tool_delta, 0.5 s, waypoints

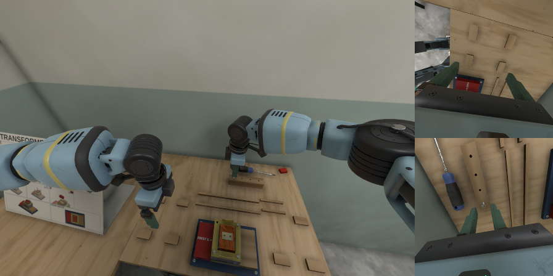R 113 482 397, 1 100 0, -17 0 -99, 30. L -135 432 228, 0 100 0, 15 0 99, 106. Head 0 38. Camera 564, 0 62 79, 100 0 0

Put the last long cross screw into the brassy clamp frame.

R497499521
